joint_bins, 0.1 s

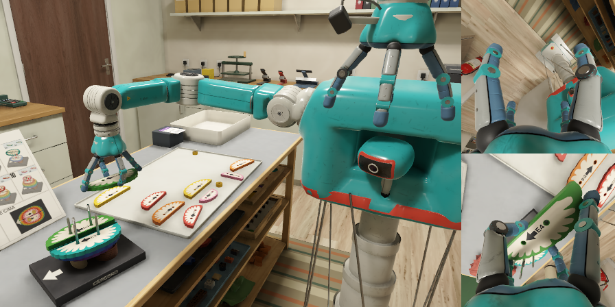R joints -10 94 12 85 -86 91 96, 323 -650 176, -1 0 -100, 22 98 0, 48, tips 0 -29 122, 84 0 118, 0 32 122, -80 0 119. L joints 123 20 -62 55 -68 114 -20, 418 -18 457, 0 0 -100, 0 -100 0, 126, tips 0 73 123, 73 0 123, 0 -73 123, -73 0 123. Torso joints 415. Base. Camera 904 -5 550, -84 -42 -35, -45 89 1

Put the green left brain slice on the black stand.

156 126 105 127 126 131 136 68 128 128 128 128 128 128 128 128 128 128 128 128 129 128 128 127 128 128 128 255 128 128 128 128 128 128 128 128 128 128 128 128 127 128 128 128
